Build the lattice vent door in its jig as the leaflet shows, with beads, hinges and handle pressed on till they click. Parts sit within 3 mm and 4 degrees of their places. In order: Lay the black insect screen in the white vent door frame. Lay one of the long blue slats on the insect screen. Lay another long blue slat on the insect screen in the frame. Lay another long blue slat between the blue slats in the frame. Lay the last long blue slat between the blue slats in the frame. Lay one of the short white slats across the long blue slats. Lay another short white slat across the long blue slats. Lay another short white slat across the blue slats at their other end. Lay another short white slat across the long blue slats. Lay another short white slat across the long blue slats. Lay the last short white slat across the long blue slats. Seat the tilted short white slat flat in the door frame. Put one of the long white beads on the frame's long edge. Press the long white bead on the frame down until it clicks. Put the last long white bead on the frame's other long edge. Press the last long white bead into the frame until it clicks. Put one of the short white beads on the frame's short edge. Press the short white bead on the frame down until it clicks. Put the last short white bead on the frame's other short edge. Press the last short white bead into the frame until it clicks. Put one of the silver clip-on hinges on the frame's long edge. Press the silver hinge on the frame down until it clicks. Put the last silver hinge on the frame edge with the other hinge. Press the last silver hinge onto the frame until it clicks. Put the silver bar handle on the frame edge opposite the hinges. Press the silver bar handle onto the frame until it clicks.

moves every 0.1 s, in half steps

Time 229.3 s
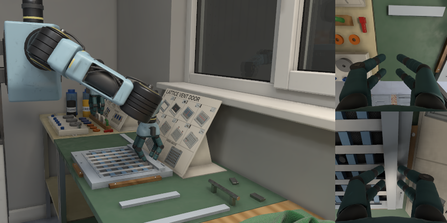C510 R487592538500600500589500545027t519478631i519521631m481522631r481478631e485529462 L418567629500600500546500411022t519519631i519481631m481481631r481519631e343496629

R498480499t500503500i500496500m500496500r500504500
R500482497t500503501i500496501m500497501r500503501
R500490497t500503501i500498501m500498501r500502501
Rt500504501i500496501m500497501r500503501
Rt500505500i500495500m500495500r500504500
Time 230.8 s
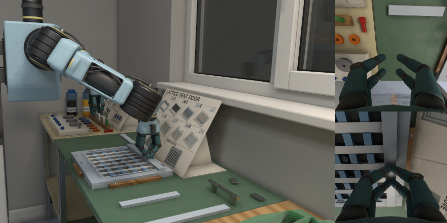C510 R487590538500600501589500545000t519494631i519506632m481506631r481493631e485528462 L418567629500600500546500411022t519519631i519481631m481481631r481519631e343496629

R498522496t500511494i500483491m500484492r500515492
R498524496t500514493i500478488m500480489r500520489
hold
R497522495i500479489r500519490
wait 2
R497508495
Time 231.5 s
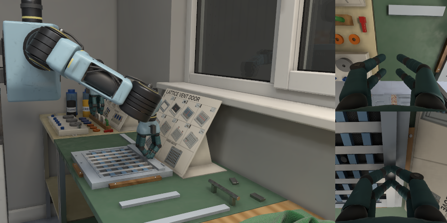C510 R487590539501600501589499545000t519495631i519506631m481505631r481494631e485528462 L418567629500600500546500411022t519519631i519481631m481481631r481519631e344496629

R497496495
R497486495
R498480493
R498482483500506500500
R503490466500514500500i500480489r500518490
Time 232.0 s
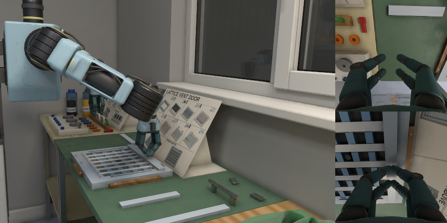C510 R487587537500600500590500543000t519495631i519505631m481505631r481495631e486528461 L418567629500600500546500411022t519519631i519481631m481481631r481519631e343496629

R508496434500528500500t500506496i500488493m500490494r500510494e500490440
R515498403500540500500t500492499i500505498m500506499r500494499
R518500375499552502500t500483500i500517499m500517500r500483500
R520500358499558502500t500483501i500518501m500517501r500483501
R522500349499562502500
